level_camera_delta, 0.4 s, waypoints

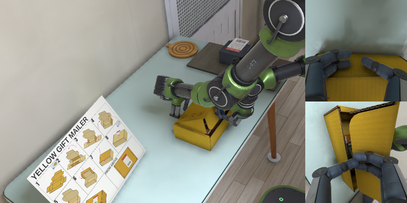R 126 1005 1034, -59 69 41, -57 -72 39, 0, tips 0 -4 127, 12 3 130, -12 3 130. L -21 1066 1141, 7 100 6, 57 -9 82, 20, tips 0 19 129, 12 -18 131, -12 -18 131. Base. Camera 1114, -9 65 76, 99 14 0

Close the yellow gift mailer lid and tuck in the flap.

R502519499500500500500t500499500i500501501m500501501 L501501499500500500501t500500500i500500499m500499501
